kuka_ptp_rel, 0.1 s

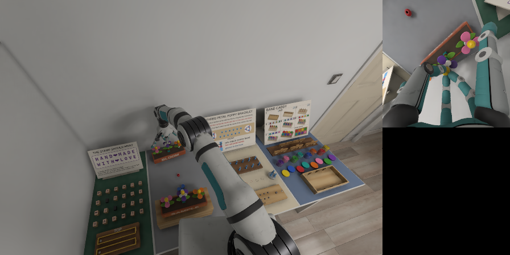R joints -26 70 51 0 58 12, 701 316 181, 0 0 -100, 97 24 0, 10, tips 0 -13 146, 99 -32 141, 7 10 146, -8 11 146, -95 -31 142. Torso joints 824. Base. Camera 24 185 1009, 69 -4 -73, -5 -100 0

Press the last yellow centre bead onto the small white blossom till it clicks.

PTP_REL {A1 0.00, A2 0.05, A3 -0.07, A4 0.00, A5 0.04, A6 0.00}
GRIP(2.0)
SET_thumb({thumb_x 0.0, thumb_y 4.5, thumb_z -4.1})
SET_index({index_x -1.3, index_y 0.6, index_z 0.9})
SET_middle({middle_x -2.2, middle_y -3.7, middle_z -3.6})
SET_ring({ring_x 2.7, ring_y -3.3, ring_z -3.5})
SET_little({little_x 1.1, little_y 0.4, little_z 0.1})
